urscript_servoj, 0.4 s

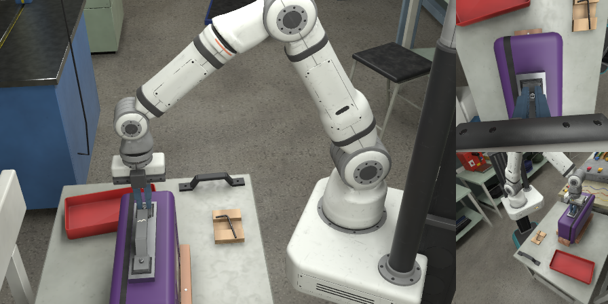R joints -30 22 108 0 50 -87, 486 245 974, 0 0 -100, -89 -46 1, 9. Torso joints 479. Base. Camera -69 1035 1793, 32 -74 -59, -92 -39 -2
servoj([-0.5234, 0.3843, 1.8846, -0.0022, 0.8794, -1.5240])
rq_move(235)
set_torso([0.479])
set_base([0.000, 0.000, 0.0000])

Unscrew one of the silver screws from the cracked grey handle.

servoj([-0.5263, 0.3950, 1.8676, 0.0014, 0.8867, -2.3947])
rq_move(255)
set_base([0.000, 0.000, -0.0002])
